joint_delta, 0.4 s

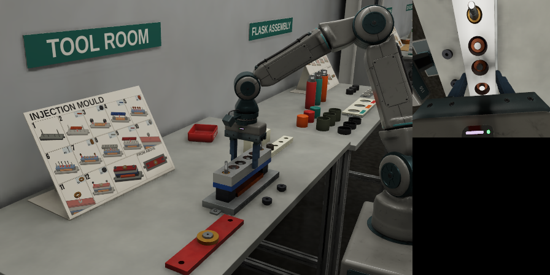R joints 42 22 58 112 -22 58 -59, 492 41 93, 0 1 -100, 100 -9 0, 58. Torso joints 429. Base. Camera 48 1138 566, 44 -84 -32, -89 -46 0

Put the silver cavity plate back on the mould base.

R494504496499496502504523 B500500500
